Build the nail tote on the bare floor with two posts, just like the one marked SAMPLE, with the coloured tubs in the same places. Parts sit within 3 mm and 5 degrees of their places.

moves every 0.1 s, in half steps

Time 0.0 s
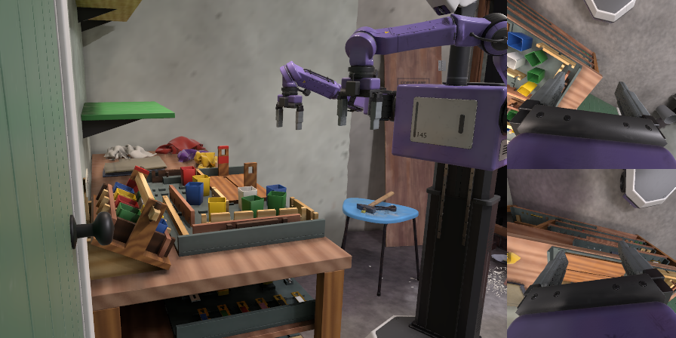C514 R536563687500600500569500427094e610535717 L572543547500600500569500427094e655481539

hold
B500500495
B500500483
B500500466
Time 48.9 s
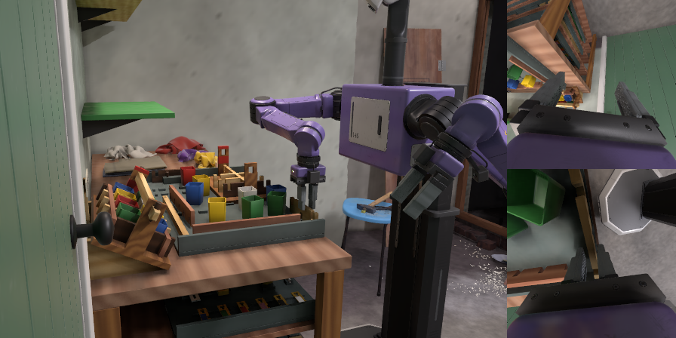C514 R541607562500600500594500534024e508541638 L575572458443582505492500400094e666577486

R500528503e502522504
hold
R500502500
R500500500
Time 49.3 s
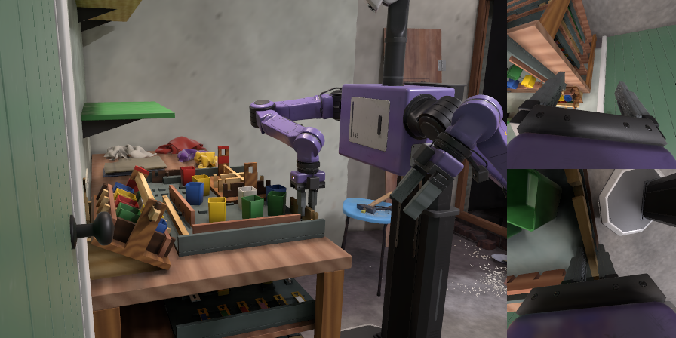C514 R541612562500600500594500534024e508544639 L575572458443582505492500400094e666577486

R500500500500500500482
hold
hold
hold
hold
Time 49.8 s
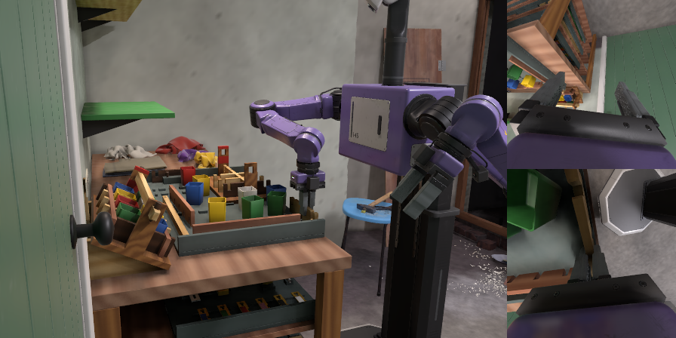C514 R541612562500600500594500534011e508544639 L575572458443582505492500400094e666577486

hold
R500494500
R500484500
R496446504500502500500
R492408512500504500500e495442517
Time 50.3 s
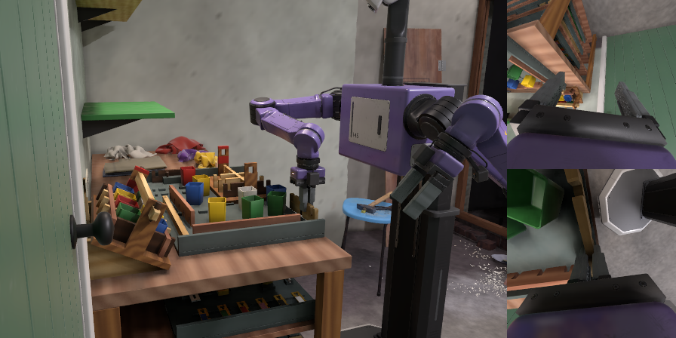C514 R541609563500600500594500533011e508541639 L575572458443582505492500400094e666577486

R483384525501510501500e498428533
R474386541501516501500e502426552
R460404563500528500500e508436582
R445424583501536499500e515450607
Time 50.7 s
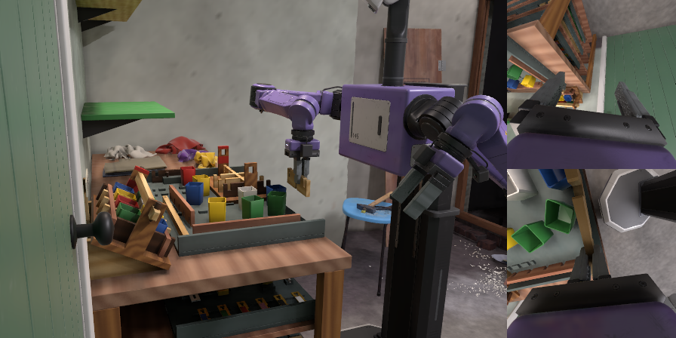C514 R536589569499600499597501525011e508529648 L575572458443582505492500400094e666577486

R438442597501542499500e524468620
R432450603501544499500
R432452603503544500500
R431454602503544500500
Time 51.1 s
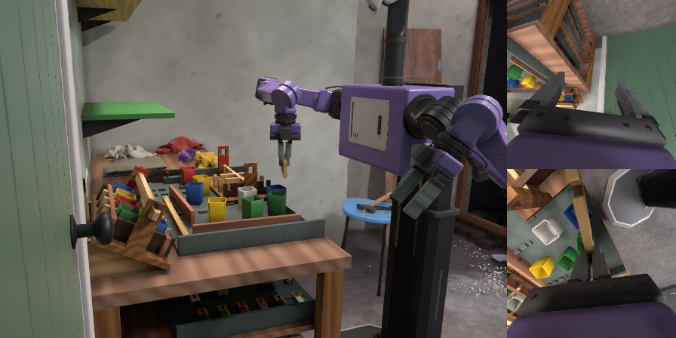C514 R523578589500600499600500495011e514524670 L575572458443582505492500400094e666577486

R434454602503544500500e554496604
R432456603501544499500
R431464605501544499500
R428474605503546500500
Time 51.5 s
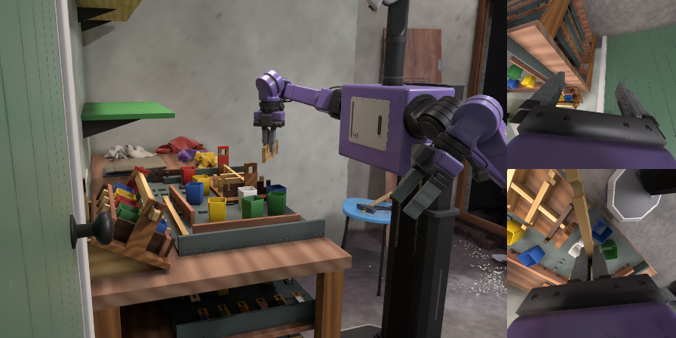C514 R511571607500600499595499469011e524523688 L575572458443582505492500400094e666577486

R428484605503546500500
R431494605503546500500
R430502606501546501500
R430510606501546501500
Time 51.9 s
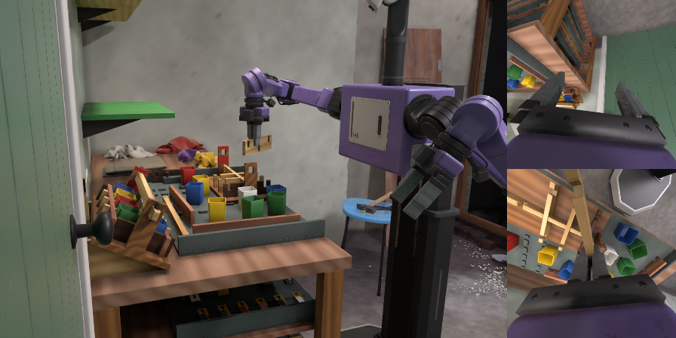C514 R499570626500600500582500443011e535526699 L575572458443582505492500400094e666577486

R430522606501546501500
R431532605501544499500
R431542605500544500500
R431546605500544500500
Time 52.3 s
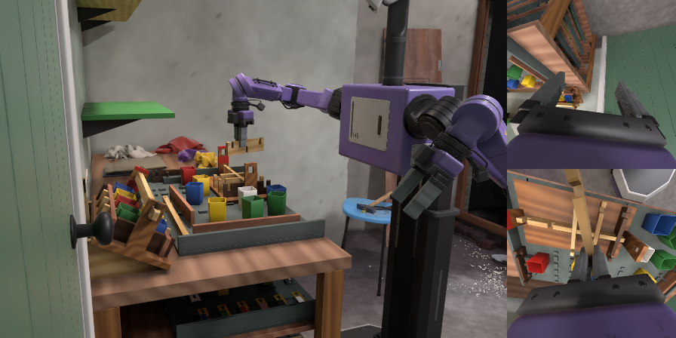C514 R487575644500600499564499423011e542531705 L575572458443582505492500400094e666577486

R431548605501546501500
R432548603501546501500
R436556596501542501500
R445562583501536501500
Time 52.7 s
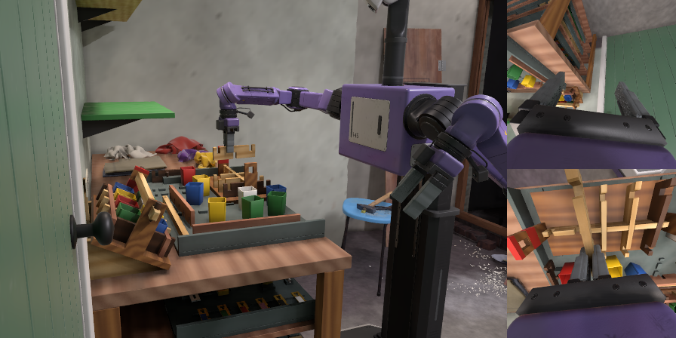C514 R475585662500600499541499409011e545533707 L575572458443582505492500400094e666577486

R464548556501524501500
R482526529
hold
hold
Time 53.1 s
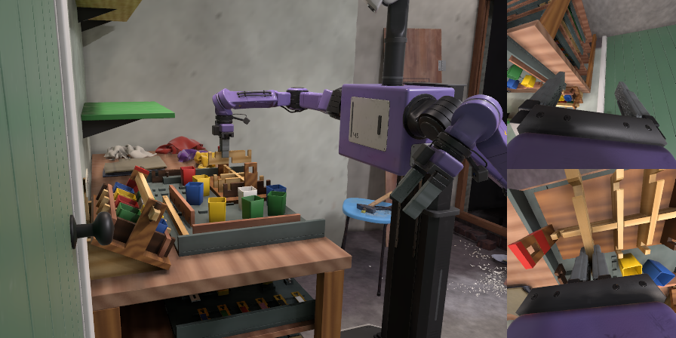C514 R471589667500600500534500406011e546534707 L575572458443582505492500400094e666577486

R500500500
hold
hold
hold
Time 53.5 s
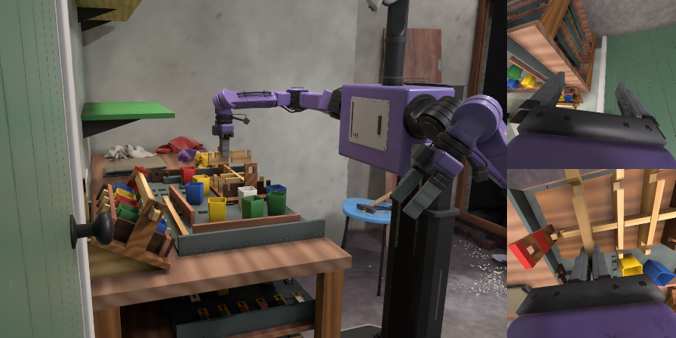C514 R471589667500600500534500406011e545534707 L575572458443582505492500400094e666577486

R501522501501500499500
R503544503
R502558504
R500552503
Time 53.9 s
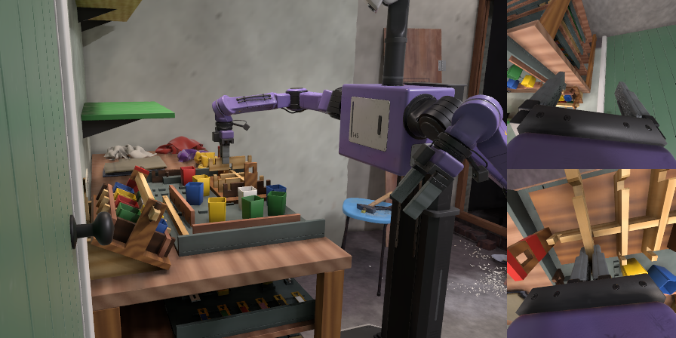C514 R472597667501600500534500406011e545535707 L575572458443582505492500400094e666577486

R500544500
R501538499
R501538499
R500538500
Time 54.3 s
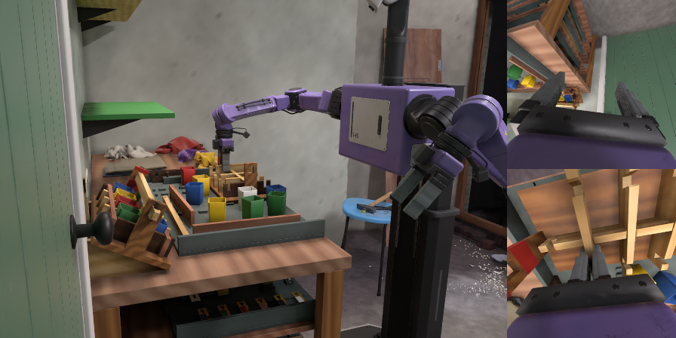C514 R472603667501600500534500406011e544535707 L575572458443582505492500400094e666577486

R500534500
R500526500
hold
hold
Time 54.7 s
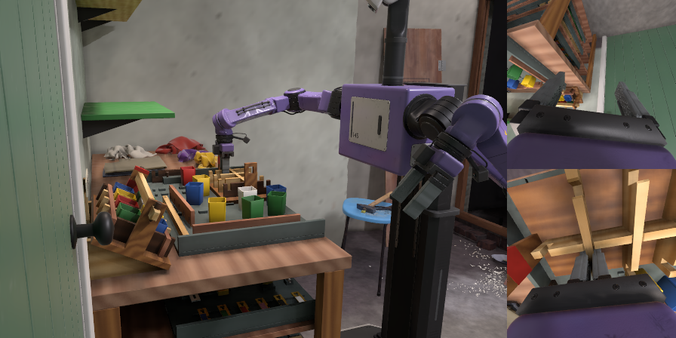C514 R472608667500600500534500406011e544536706 L575572458443582505492500400094e666577486

hold
hold
R500502500499502499515
R500502500499502499509
hold
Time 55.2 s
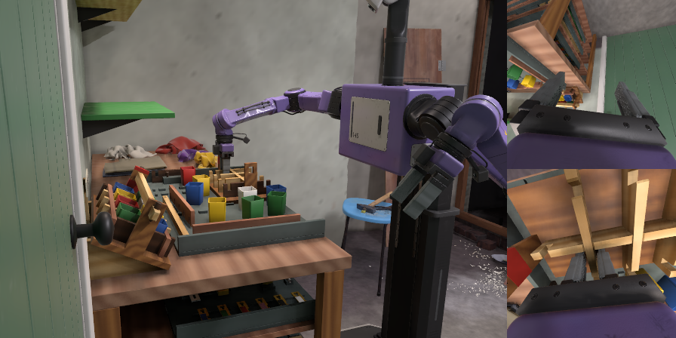C514 R472609667500600500533499406020e544536706 L575572458443582505492500400094e666577486

hold
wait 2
R500470500
R499444501500496500500
R489430506500486500500
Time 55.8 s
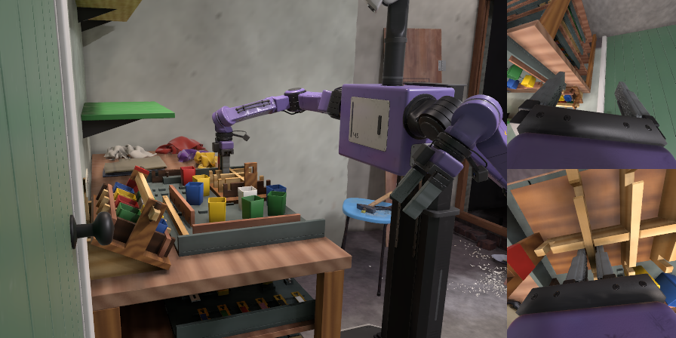C514 R472604667500600500534499406020e545535707 L575572458443582505492500400094e666577486

R479442511500472500500
R470462516500462500500
R467480519500458500500
R466492520501456499500e481502488 Le499500499
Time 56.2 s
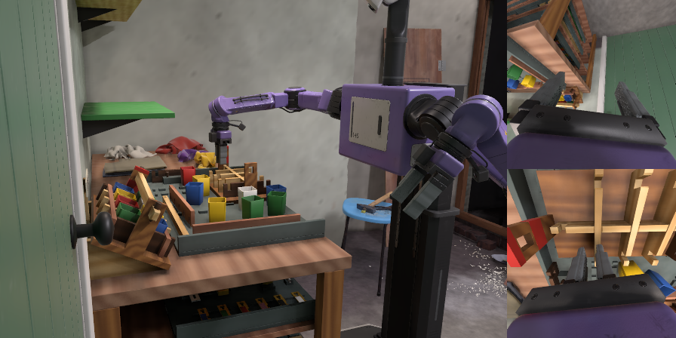C514 R468596669500600499549499413020e543534706 L575572458443582505492500400094e666577486

R466496520501456501500
R467500519501456501500
R467500519501458501500
R467500519500458500500
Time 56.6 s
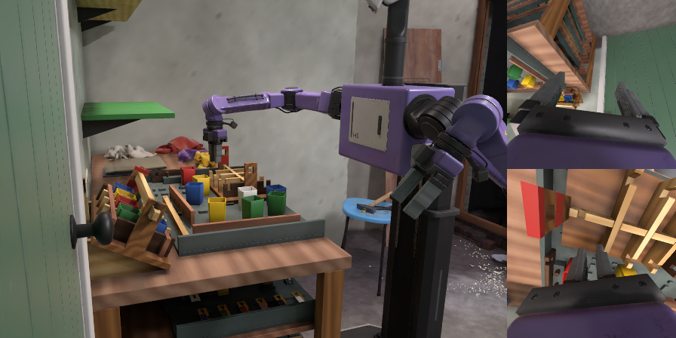C514 R461596674500600500573500432020e539534703 L575572458443582505492500400094e666577486

R467500519500458500500
R467500519500458500500
R467500519501456501497
R467500519501456501500
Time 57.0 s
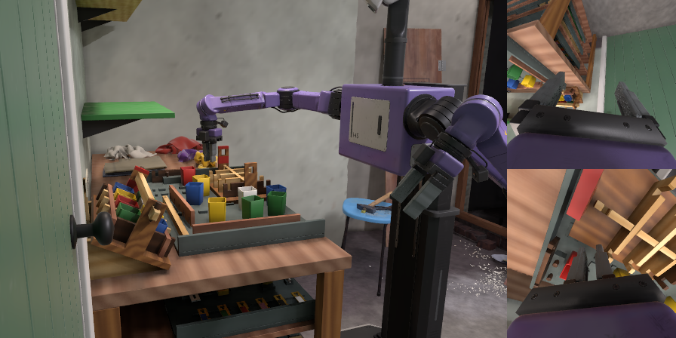C514 R456596677501600500587499451019e535534700 L575572458443582505492500400094e666577486

R467500519499456501500
R467502519499458501500
R467502519499458501500
R467500519501458501500
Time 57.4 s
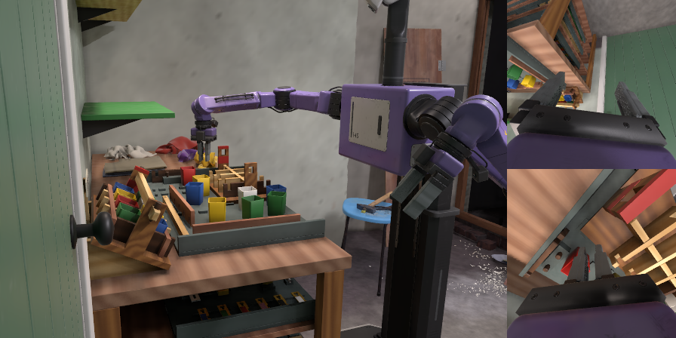C514 R449596680500600500598499479017e531533697 L575572458443582505492500400094e666577486

R466500518501456501500
R467500519501456501500
R467502519500456500500
R467502519500458500500
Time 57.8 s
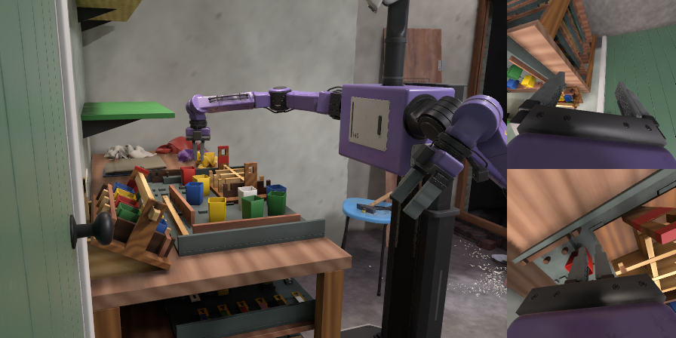C514 R443596684500600500600500507017e526534692 L575572458443582505492500400094e666577486

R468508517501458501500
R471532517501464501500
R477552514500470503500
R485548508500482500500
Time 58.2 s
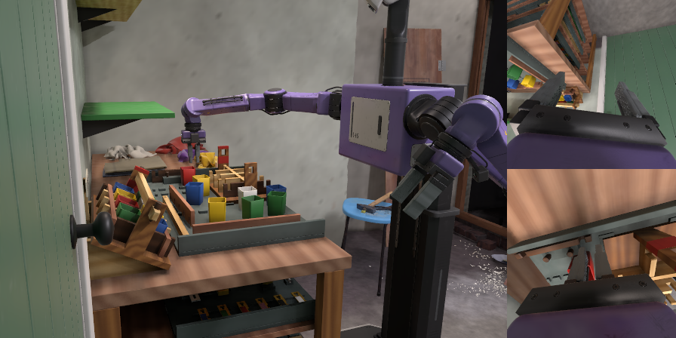C514 R438601687500600500595500530017e521536686 L575572458443582505492500400094e666577486

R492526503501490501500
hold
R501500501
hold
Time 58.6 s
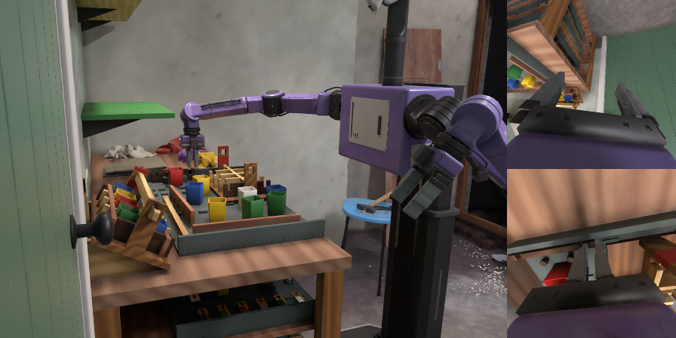C514 R437604687500600501594500534017e520537684 L575572458443582505492500400094e666577486

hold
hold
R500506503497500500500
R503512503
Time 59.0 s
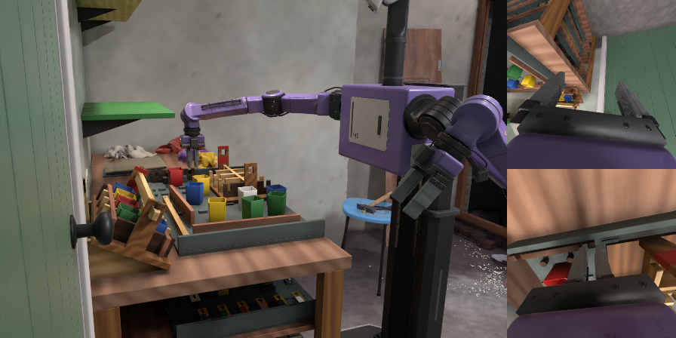C514 R437605688500600500594500534017e520537684 L575572458443582505492500400094e666577486

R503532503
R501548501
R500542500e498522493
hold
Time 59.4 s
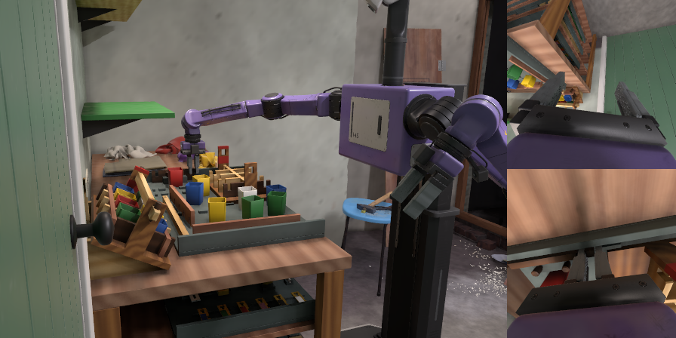C514 R437612688500600499594500534017e520540683 L575572458443582505492500400094e666577486

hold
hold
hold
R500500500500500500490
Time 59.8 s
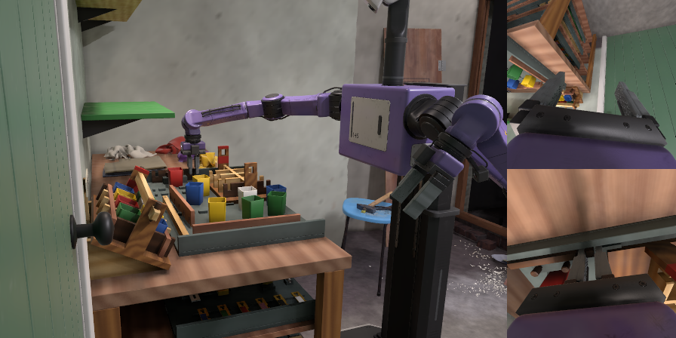C514 R438611688500600499594500534017e520541683 L575572458443582505492500400094e666577486

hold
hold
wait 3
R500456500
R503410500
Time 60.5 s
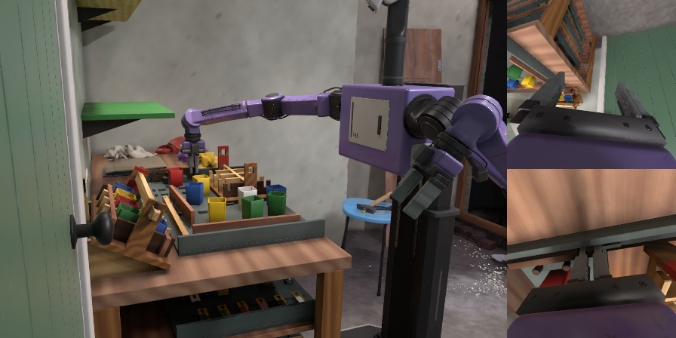C514 R438610688500600500594500534012e520540684 L575572458443582505492500400094e666577486

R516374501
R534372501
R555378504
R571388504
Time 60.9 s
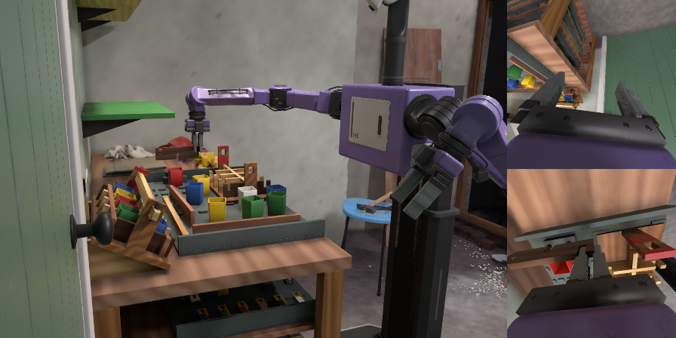C514 R444586688499600500594501534012e527532692 L575572458443582505492500400094e666577486

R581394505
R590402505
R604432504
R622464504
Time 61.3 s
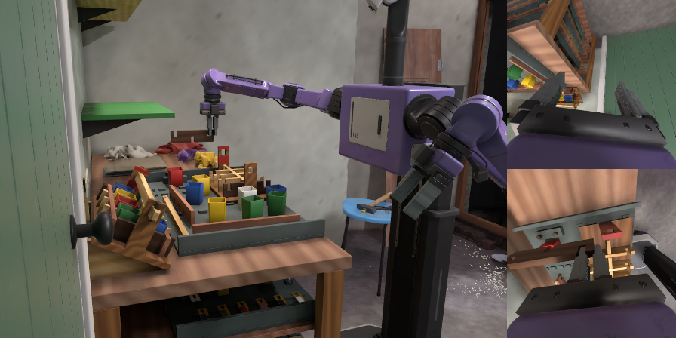C514 R460570689499600500594501534012e540530704 L575572458443582505492500400094e666577486

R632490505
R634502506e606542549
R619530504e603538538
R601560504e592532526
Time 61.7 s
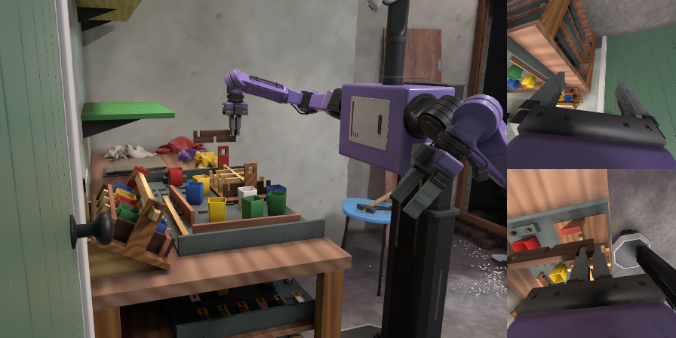C514 R483572689499600500594501534012e559538713 L575571458443582505492500400094e666577486

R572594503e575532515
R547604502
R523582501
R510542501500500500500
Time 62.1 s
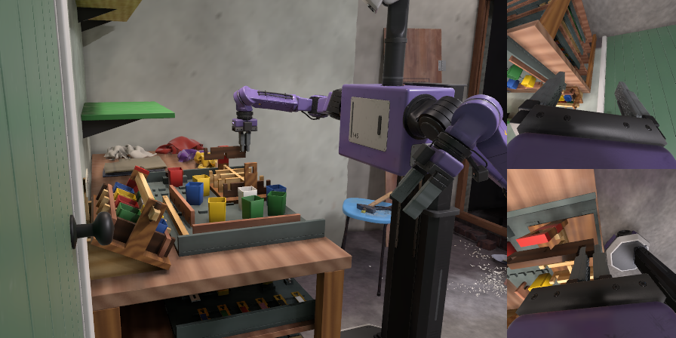C514 R491588690500600500594500534012e570543715 L575572458443582505492500400094e666577486

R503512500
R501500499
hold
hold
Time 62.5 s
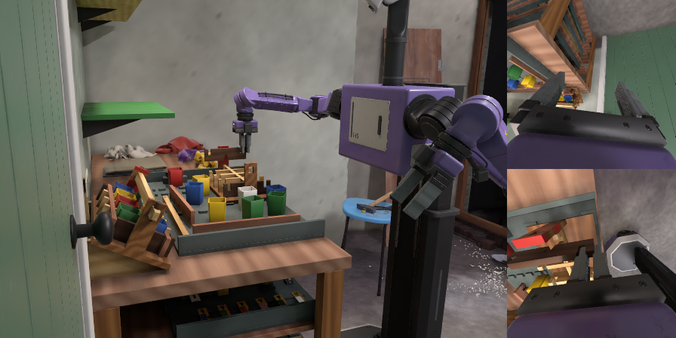C514 R491589690500600500594500534012e571543715 L575572458443582505492500400094e666577486

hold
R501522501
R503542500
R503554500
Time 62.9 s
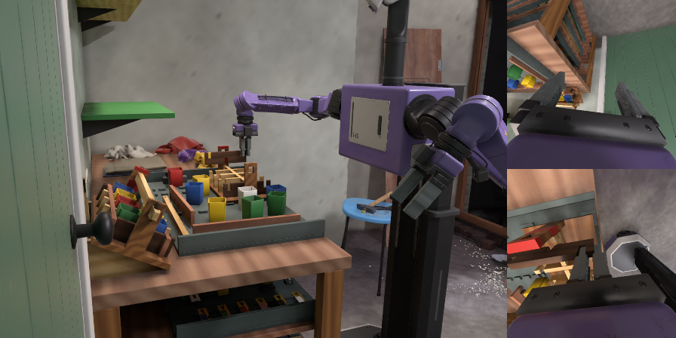C514 R492594690500600500594500534012e571543715 L575572458443582505492500400094e666577486

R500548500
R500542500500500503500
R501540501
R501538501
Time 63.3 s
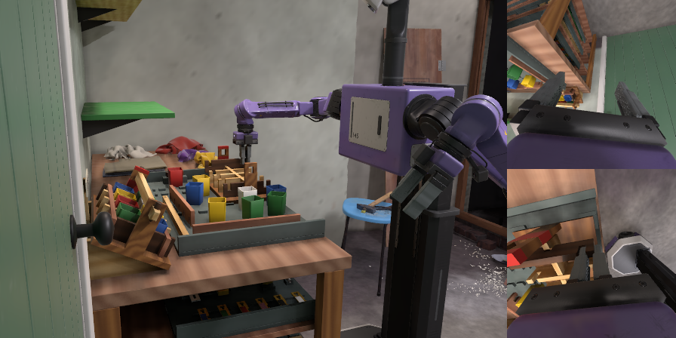C514 R491601690500600500594500534012e572544715 L575572458443582505492500400094e666577486

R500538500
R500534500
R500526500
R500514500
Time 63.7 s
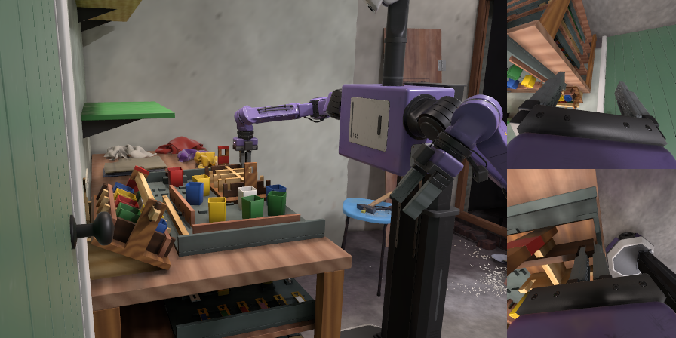C514 R491607690500600500594501534012e572545715 L575572458443582505492500400094e666577486

hold
hold
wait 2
R500500500500500500515
hold
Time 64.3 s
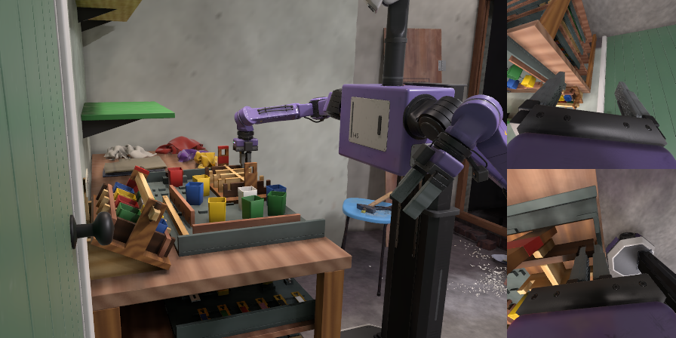C514 R492608690499600500594501534018e572545715 L575572458443582505492500400094e666577486

hold
R496500499500500500489
hold
hold
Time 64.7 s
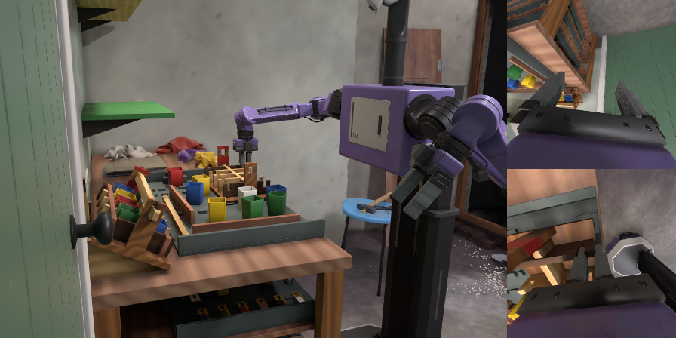C514 R491608690500600500594500534016e571545715 L575572458443582505492500400094e666577486

hold
hold
R500474500
R500448494
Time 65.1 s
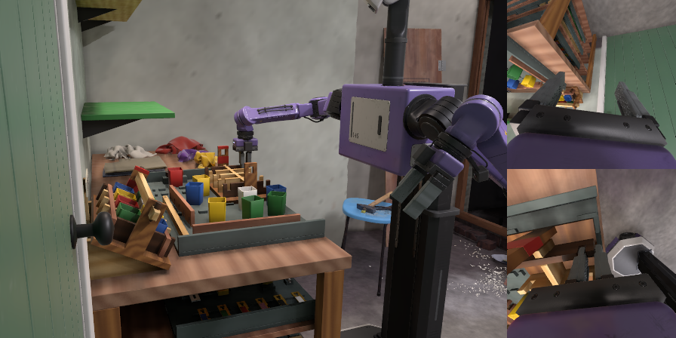C514 R491608690500600500594500534016e571545715 L575572458443582505492500400094e666577486

R498432463
R496438429500498500500
R492460394
R490482376
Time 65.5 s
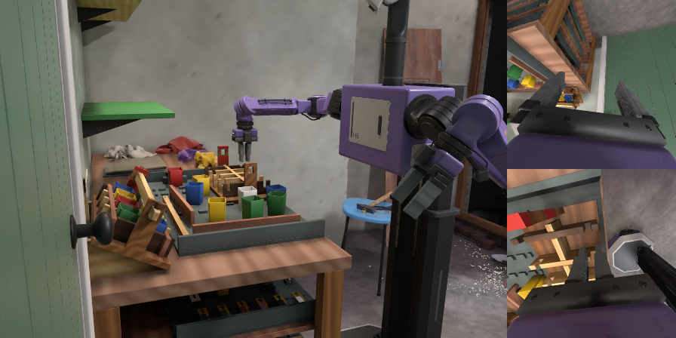C514 R491597682499600500594501534016e567542715 L576571458443582505492500400094e666577486

R489496367500498497500
R489500365499496499508
R491502366
R491502366
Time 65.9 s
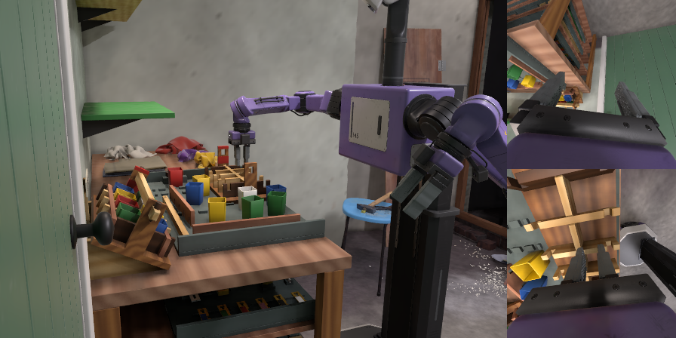C514 R488596656500600500593500536024e552537710 L575572458443582505492500400094e666577486

R491502366500498500500
R486500365
R475502368500496500500
R457500374
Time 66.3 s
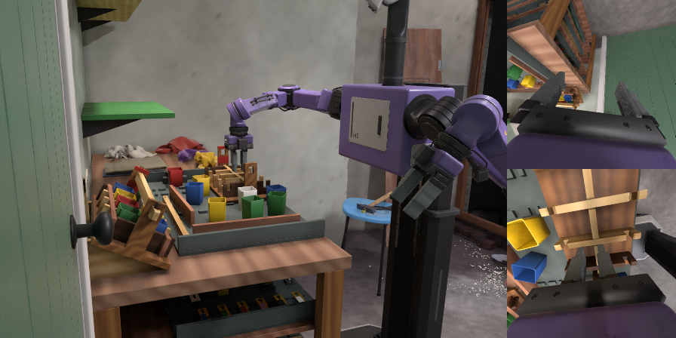C514 R486596632500600501593499537024e534531699 L575572458443582505492500400094e666577486

R438500383
R420500391
R409500400e428490391
R405500402e438502389
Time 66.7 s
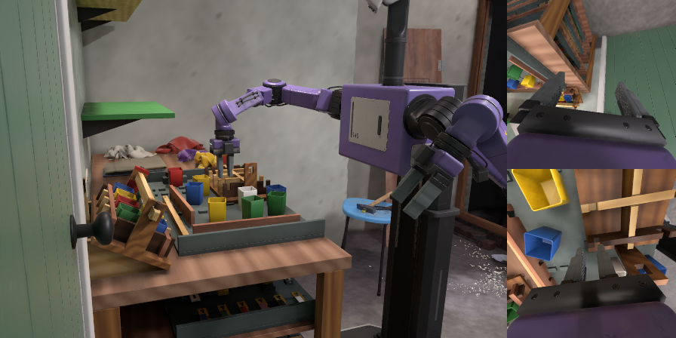C514 R473596612501600501592499538024e518526680 L575572458443582505492500400094e666577486

R404500404
R404500404
R402502405
R404508406
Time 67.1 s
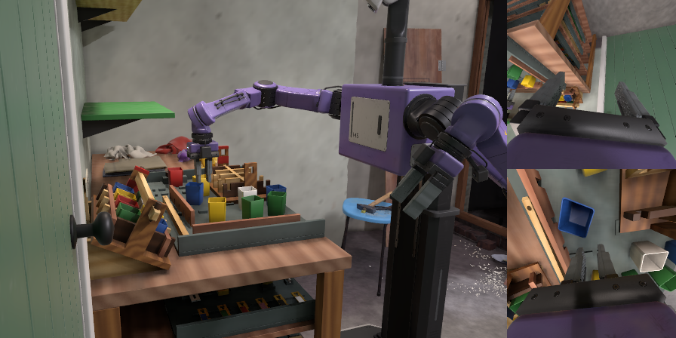C514 R459596597501600501592498538024e509527657 L575572458443582505492500400094e666577486

R414532416
R429552432
R455548457
R476526482
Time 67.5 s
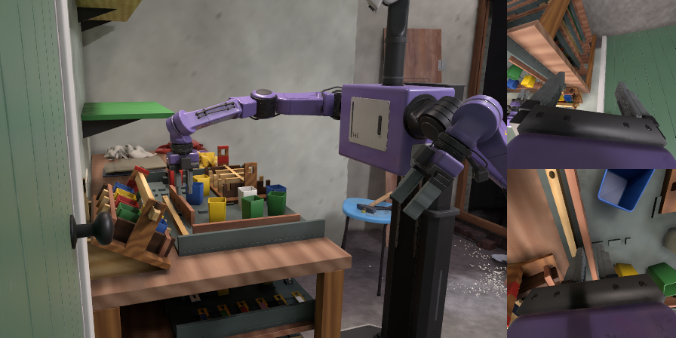C514 R444603581502600501592498538024e508535632 L575572458443582505492500400094e666577486

hold
hold
hold
R497500500
